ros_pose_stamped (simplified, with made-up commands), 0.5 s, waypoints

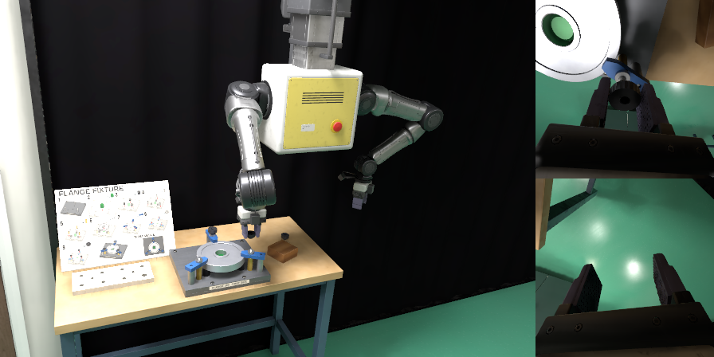R 92 -355 177, 0 0 -100, 64 -76 0, 66. L -6 190 165, 0 0 -100, -8 -100 0, 35. Base. Camera -1324 753 945, 84 -39 -37, -40 -91 7
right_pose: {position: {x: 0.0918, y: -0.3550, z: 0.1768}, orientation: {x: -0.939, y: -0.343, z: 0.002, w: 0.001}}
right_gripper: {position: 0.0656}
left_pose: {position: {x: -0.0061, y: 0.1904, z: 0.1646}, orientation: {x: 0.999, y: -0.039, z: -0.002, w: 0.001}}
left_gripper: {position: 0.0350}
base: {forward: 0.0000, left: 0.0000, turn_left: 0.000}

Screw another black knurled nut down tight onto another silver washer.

right_pose: {position: {x: 0.0925, y: -0.3538, z: 0.1772}, orientation: {x: -0.939, y: -0.344, z: 0.002, w: 0.002}}
left_pose: {position: {x: -0.0250, y: 0.1920, z: 0.1486}, orientation: {x: 1.000, y: -0.002, z: -0.005, w: 0.000}}
left_gripper: {position: 0.0002}
base: {forward: -0.0001, left: 0.0006, turn_left: 0.000}
